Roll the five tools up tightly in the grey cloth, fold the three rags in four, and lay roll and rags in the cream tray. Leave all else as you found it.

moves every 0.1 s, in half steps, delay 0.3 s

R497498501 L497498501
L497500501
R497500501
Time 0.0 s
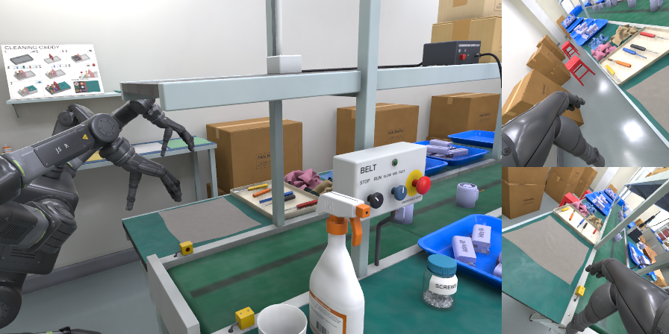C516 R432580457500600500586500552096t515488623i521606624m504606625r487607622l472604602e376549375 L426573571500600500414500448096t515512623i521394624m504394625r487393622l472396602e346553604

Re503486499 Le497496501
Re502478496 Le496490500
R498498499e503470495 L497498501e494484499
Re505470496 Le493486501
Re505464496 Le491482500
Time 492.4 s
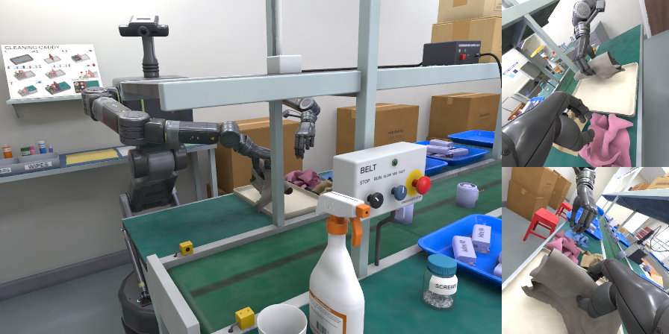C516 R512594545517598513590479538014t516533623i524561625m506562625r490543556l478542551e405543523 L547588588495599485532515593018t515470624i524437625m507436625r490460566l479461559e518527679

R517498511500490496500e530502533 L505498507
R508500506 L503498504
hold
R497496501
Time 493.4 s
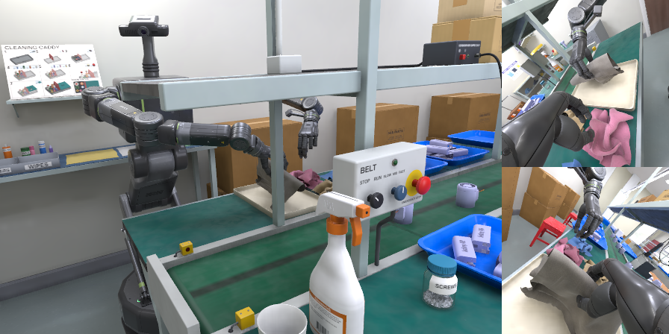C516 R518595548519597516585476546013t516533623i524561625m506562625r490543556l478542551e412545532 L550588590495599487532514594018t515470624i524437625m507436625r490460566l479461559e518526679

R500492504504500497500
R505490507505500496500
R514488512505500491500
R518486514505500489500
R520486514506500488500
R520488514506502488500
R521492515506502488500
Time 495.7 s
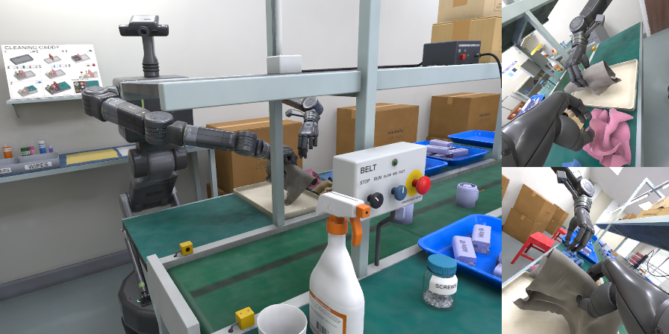C516 R529592555537589526579455542013t516533623i524561625m506561625r490543556l478542551e418546540 L550588590495599487532514594018t515470624i524437625m507436625r490460566l479461559e518526678

R477502488
R475502487
R475504487501500498500
R475506487
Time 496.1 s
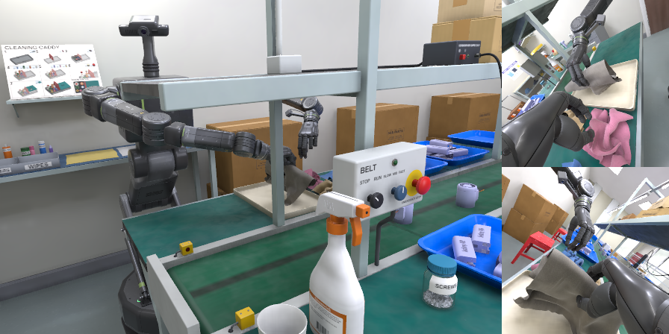C516 R527593554537589526579455541013t516533623i524561625m506561625r490543556l478542551e415547536 L550588590495599487532514594018t515470624i524437625m507436625r490460566l479461559e518526678

R475506487501500498500
R475506487
R477508488
R477510488
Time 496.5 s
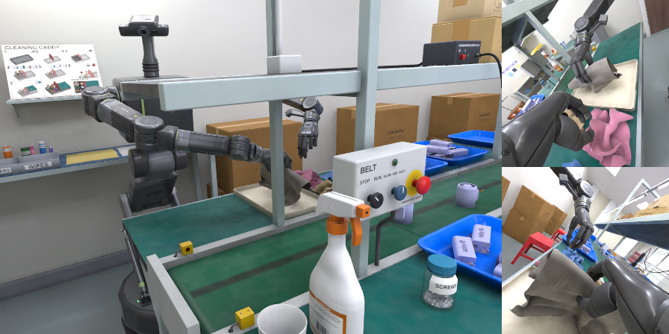C516 R523595551538588527579454541013t516533623i524561625m506561625r490543556l478542551e410549531 L550588590495599487532514594018t515470624i524437625m507436625r490460566l479461559e518526679

R478510491499500502500
R479510489e489496486
R480510490499500502500e490496488
R479512489498500504500
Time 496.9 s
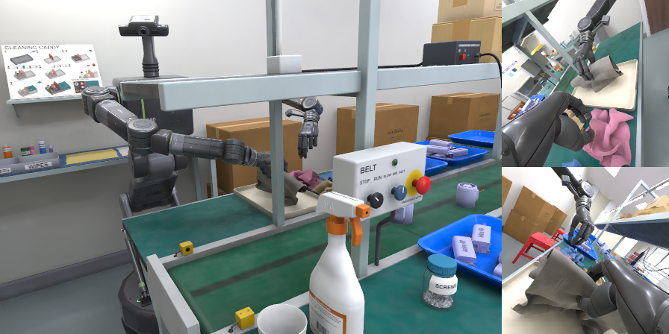C516 R518597549538588527579454540013t516533623i524561625m506561625r490543556l478542551e406551527 L550588590495599487532514594018t515470624i524437625m507436625r490460566l479461559e518526679

R479512492497498505500
R480514490497498505500
R482514491497500505500
R483512494e492510498
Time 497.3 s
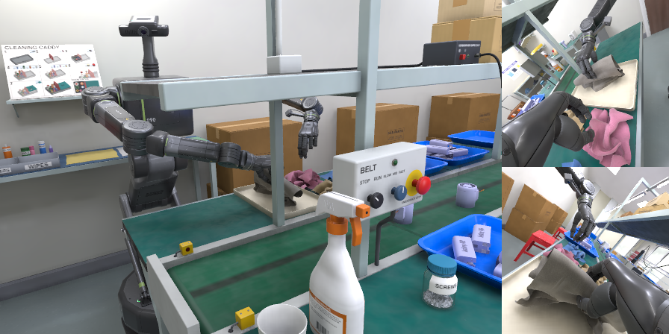C516 R515600547536589526580456541013t516533623i524561625m506561625r490543556l478542551e403551525 L550588590495599487532514594018t515470624i524437625m507436625r490460566l479461559e518527679

R488506496e496512500
R492502498499500502500e499508502
Re504500502
hold
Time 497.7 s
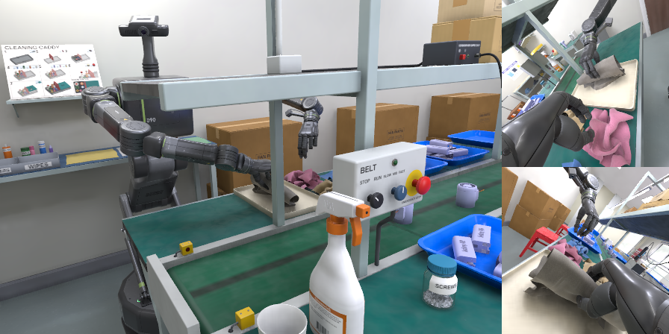C516 R512603545534591525581459542013t516533623i524561625m506561625r490543556l478542551e402552524 L550588590495599487532514594018t515470624i524437625m507436625r490460566l479461559e518526679

hold
hold
R495500497496500503500
R491502495495500506500
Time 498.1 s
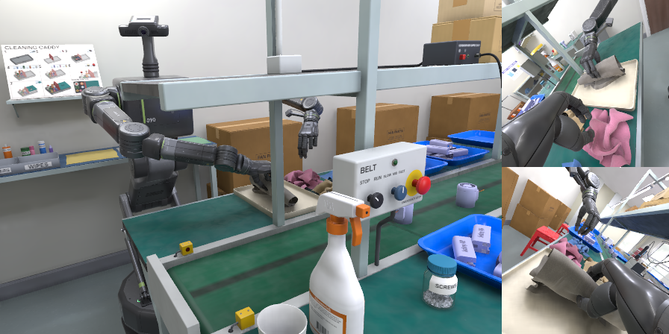C516 R511604545533591524581460542013t516533623i524561625m506561625r490543556l478542551e402552524 L550588590495599487532514594018t515470624i524437625m507436625r490460566l479461559e518527679

R488506494492500512500
R485508495489498517500
R483508494488498519500e513480505
R484508492488498519500e512486506
R485508495488500519500e513492509
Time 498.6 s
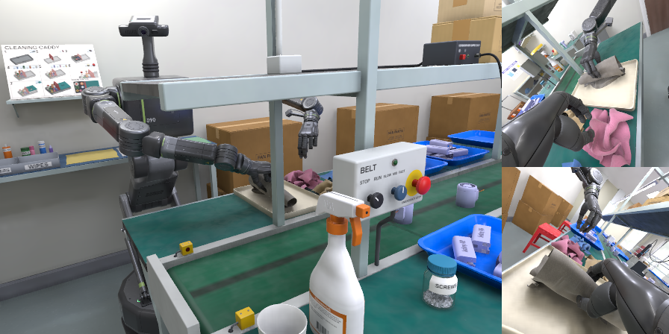C516 R510605543528594521583466544013t516533623i524561625m506561625r490543556l478542551e403549523 L550588590495599487532514594018t515470624i524437625m507436625r490460566l479461559e518527679

R487508495488500519500e517492511
R489506495486500518500e518492514
R489506495488500519500e520494517
R490506497488498519500e523494521
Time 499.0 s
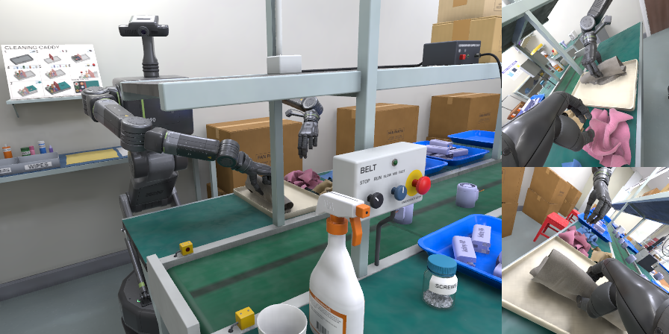C516 R506608542515598513586481547013t516533623i524561625m506561625r490543556l478542551e405547524 L550588590495599487532514594018t515470624i524437625m507436625r490460566l479461559e518526679

R490506497488498519500e527492523
R490506497488500519500e526492524
R490504497488500519500e527496527
R492506498489500517500
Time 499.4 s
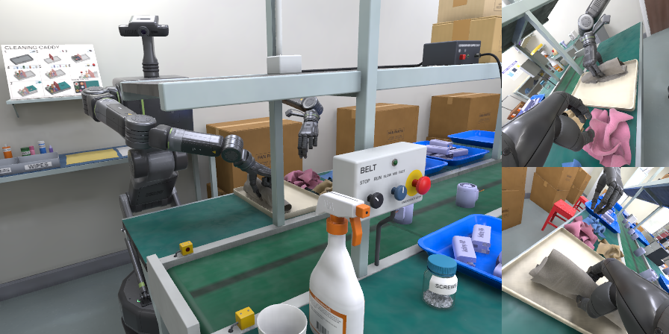C516 R504610540502600504588496548013t516533623i524561625m506561625r490543555l478542551e408546527 L550588590495599487532514594018t515470624i524437625m507436625r490460566l479461559e518527679

R492506498492500512500
hold
hold
hold
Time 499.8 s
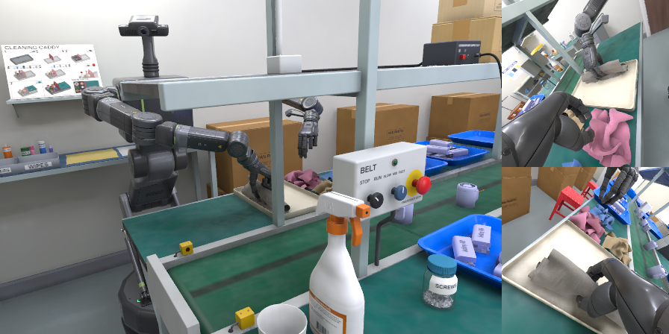C516 R503610540490599497587510548013t516533623i524561625m506561625r490544555l478542551e412544531 L549588590495599487532514594018t515470624i524437625m507436625r490460566l479461559e518526678

hold
hold
hold
R497506501t500511497
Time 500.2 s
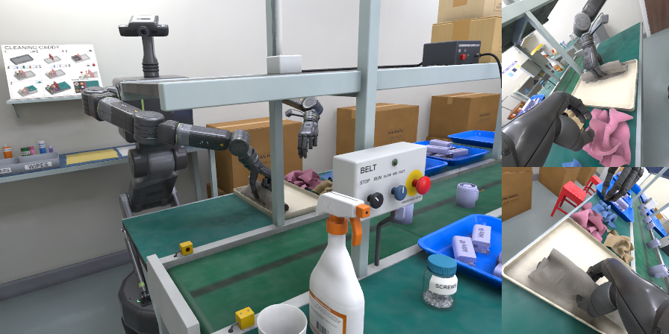C516 R503611539489599495587512548013t516532623i524561625m506561625r490544555l478542551e412544531 L549588590495599487532514594018t515470624i524437625m507436625r490460566l479461559e518526678

R499504502t500505498i499498499m500498498r500498502l500499501
R499504502t499495500i500507500m500507500r500499503l501498505
R501502503502500501500t499488501i500512500m500512500r500496508l501497506
R501500503t499487501i500512500m500513501r500498509l501498507
R503496504t499489501i500509501m500508501r500499507
R501494503t500496500i500503500m500503500l500500502
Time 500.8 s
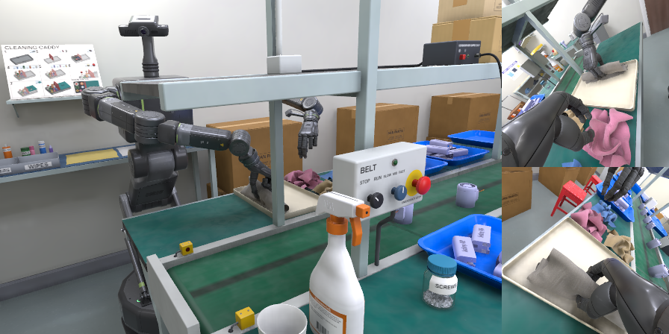C516 R503611540489599495587512548020t516530623i524565625m506565624r490542558l478540553e413544532 L549588590495599487532514594018t515470624i524437625m507436625r490460566l479461559e518526678

R502494505l500500501
Rt500501500i500499500
R499496502t500501500i500499500
Rt500502500i500500501
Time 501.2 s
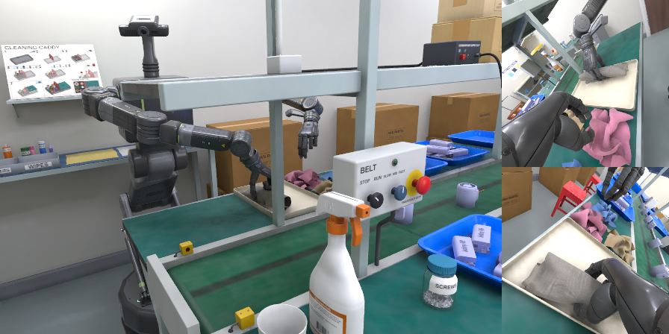C516 R504611540488599496587512548042t515518624i524576625m506575625r490540566l479539559e414544534 L550588590495599487532514594018t515470624i524437625m507436625r490460566l479461559e518526679

Rt500506500i500498500m500498500r500500499l500500499
Rt501511498i500496499m500496499r500500497l501500497
Rt501509499m500496499
Ri500497499r500500497l501501497
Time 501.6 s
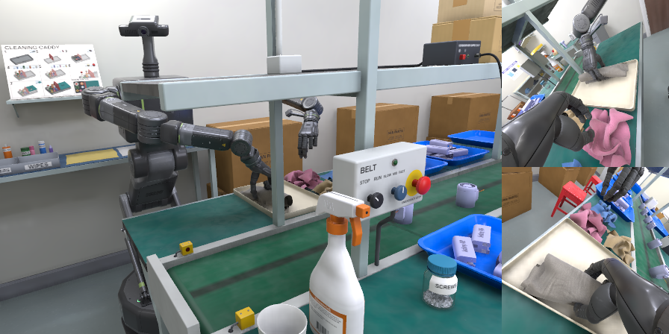C516 R504611540488599496587512548041t515519624i524575626m506575625r490540566l479539559e414544534 L550588590495599487532514594018t515470624i524437625m507436625r490460566l479461559e518526679

Rt500501500i500499500m500498500r500500497l500500498
Rt500499500l500500498
Rt499496501i500502501m500502501r500500499l500500499
R499496502t499489501i500508501m500509501r500500502l500500502
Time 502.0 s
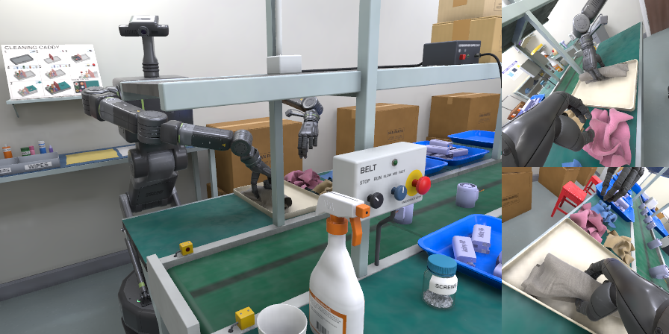C516 R504611540488599496587512548029t516527624i524572625m506572624r490540562l479539556e414544534 L550588590495599487532514594018t515470624i524437625m507436625r490460566l479461559e518526679

R501496503t500484501i500513501m500514501r500500504l500499503
Rt500486500i500512500m500512500r500500504
R500498504t500491500l500500502
Ri500502500r500500502
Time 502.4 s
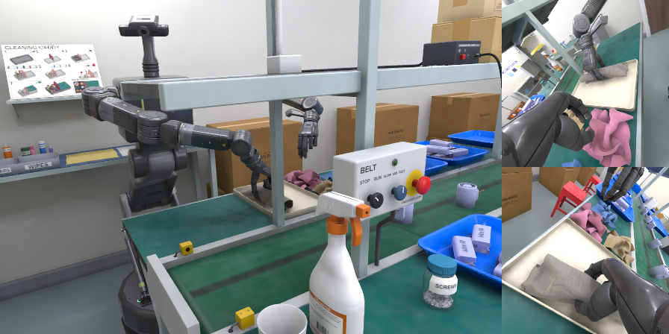C516 R505611540489599496587512548042t515520625i524577626m506576625r490540562l479539556e415544534 L550588590495599487532514594018t515470624i524437625m507436625r490460566l479461559e518526679

R501496503l500500501
R501496503l500500501
R501496503
R501496503
